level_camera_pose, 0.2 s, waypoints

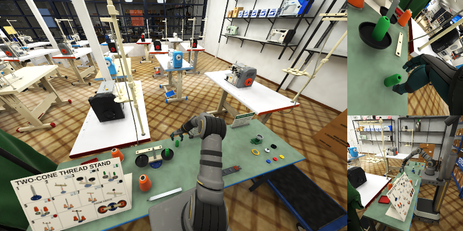R 26 698 549, 0 100 0, -99 0 16, 50, tips 13 8 104, 17 70 105, 3 70 105. Base. Camera 775, 0 64 77, 100 0 0
R507675387500600500401500516050t500500500i500500500m500500500 B500500500

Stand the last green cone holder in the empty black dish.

R507682387500600499401500516036t500507500i500492500m500492500 B500499500
